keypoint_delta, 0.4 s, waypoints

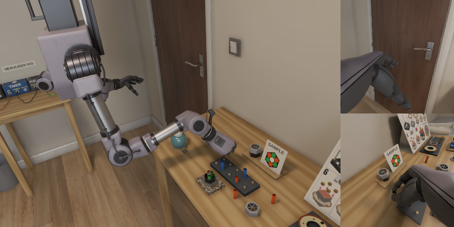R 187 674 835, 29 79 54, 73 19 -66, 0, tips 15 36 124, 21 55 125, 5 44 65, -12 42 58, -28 39 53. L -258 594 1394, 76 65 9, -22 38 -90, 96, tips 15 12 123, 26 -105 124, 5 -106 125, -16 -106 122, -40 -102 103. Base. Camera 753, -5 50 87, 99 10 0

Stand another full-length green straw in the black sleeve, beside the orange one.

R413450427524499488518500483t501506498i500494498m500500500r500499500l500500500 L500500500 B500500500
